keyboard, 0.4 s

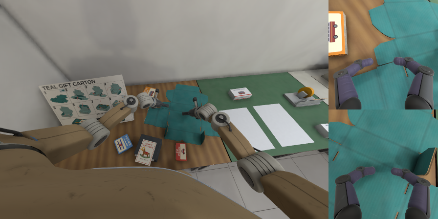R 176 629 414, -12 83 55, 98 1 19, 33, tips 0 -25 130, 0 25 130. L -14 626 480, 39 78 49, 89 -18 -42, 43, tips 0 30 130, 0 -29 131. Base. Head 14 55. Camera 658, 0 82 57, 100 0 0

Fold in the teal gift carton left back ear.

R> f32 s1 L> f24 s1 x1
